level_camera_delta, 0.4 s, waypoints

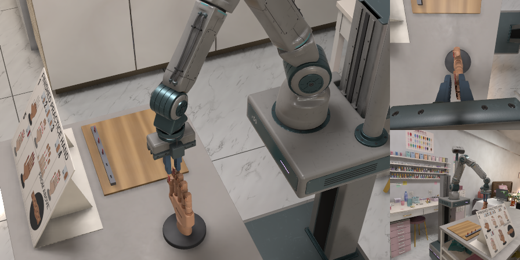R -73 1232 1089, 0 100 0, 90 0 43, 14. Base. Camera 1470, -1 71 70, 100 1 0

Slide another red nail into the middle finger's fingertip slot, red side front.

R493482508500500500500 B500500500
